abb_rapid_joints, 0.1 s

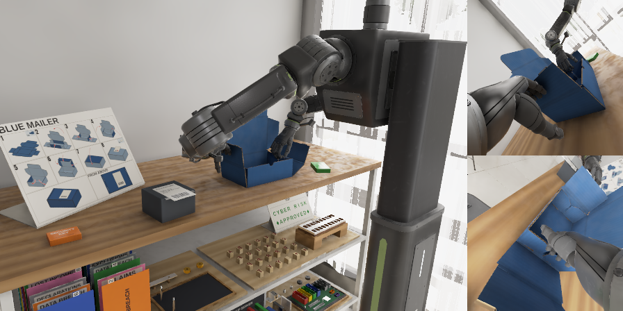R joints 58 46 -83 92 85 -56 -44, 474 -163 62, -2 -21 -98, 10 97 -22, 0, tips 54 80 67, 19 68 88, 4 71 94, -11 66 89, -26 58 77. L joints 29 55 -57 92 142 -32 -96, 482 158 96, 23 -52 -82, -33 76 -57, 70, tips 13 2 105, 18 -81 106, 3 -81 105, -11 -82 102, -23 -80 90. Torso joints 798. Base. Camera -535 965 487, 74 -62 -27, -64 -77 2
T_ROB_R: MoveAbsJ [58.4,45.6,-82.7,91.6,84.5,-56.3,-43.9], vmax, fine, tool0;
T_ROB_R: g_MoveTo 0.0;
T_ROB_R: Set_thumb [53.7,80.0,67.1];
T_ROB_R: Set_index [19.4,67.6,88.2];
T_ROB_R: Set_middle [4.2,70.8,93.6];
T_ROB_R: Set_ring [-11.2,65.9,88.8];
T_ROB_R: Set_little [-26.3,58.0,76.7];
T_ROB_L: MoveAbsJ [29.0,55.2,-56.7,91.6,141.8,-32.5,-96.0], vmax, fine, tool0;
T_ROB_L: g_MoveTo 70.5;
T_ROB_L: Set_thumb [12.7,2.1,104.8];
T_ROB_L: Set_index [17.7,-80.9,105.6];
T_ROB_L: Set_middle [3.4,-81.2,105.4];
T_ROB_L: Set_ring [-10.6,-81.5,101.8];
T_ROB_L: Set_little [-23.1,-79.7,89.9];
Set_torso [798.3];
Set_base [0.0,0.0,0.0];

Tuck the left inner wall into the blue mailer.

T_ROB_R: MoveAbsJ [58.4,44.7,-83.5,90.0,83.5,-56.9,-43.3], vmax, fine, tool0;
T_ROB_R: Set_thumb [53.7,79.9,67.2];
T_ROB_R: Set_index [20.5,69.1,90.2];
T_ROB_R: Set_middle [4.6,70.3,93.5];
T_ROB_R: Set_ring [-13.2,68.9,90.8];
T_ROB_R: Set_little [-26.4,57.9,76.7];
T_ROB_L: MoveAbsJ [28.5,53.8,-55.9,90.7,142.2,-33.3,-97.2], vmax, fine, tool0;
T_ROB_L: g_MoveTo 71.1;
T_ROB_L: Set_thumb [12.8,2.3,104.7];
T_ROB_L: Set_index [18.3,-81.0,105.5];
T_ROB_L: Set_middle [3.4,-80.6,105.4];
T_ROB_L: Set_ring [-10.6,-81.3,101.8];
T_ROB_L: Set_little [-23.6,-81.3,88.8];
Set_torso [797.5];
Set_base [-0.1,0.0,0.0];
